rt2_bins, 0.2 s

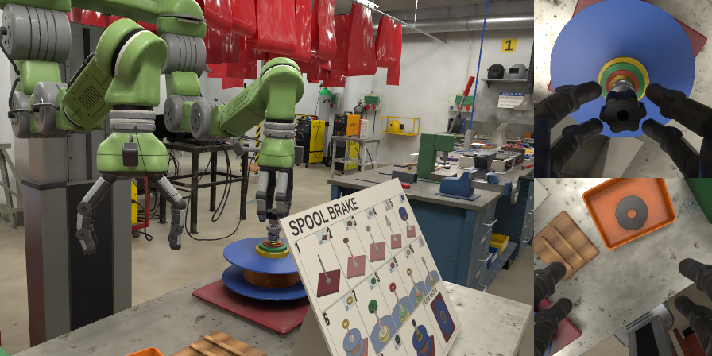R 565 -297 1050, 8 -5 -100, -58 -81 0, 96, tips 18 -56 146, 18 56 147, -18 56 147, -18 -56 146. L 566 30 1032, 0 0 -100, -46 89 0, 37, tips 18 26 146, 18 -26 147, -18 -26 146, -18 26 147. Base. Camera 1067 -647 1254, -60 78 -18, 78 62 5

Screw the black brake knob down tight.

0 128 128 128 128 128 128 61 128 128 128 128 128 128 128 128 128 128 128 128 128 128 128 126 126 213 182 128 128 128 128 128 128 128 128 128 128 128 128 128 128 128
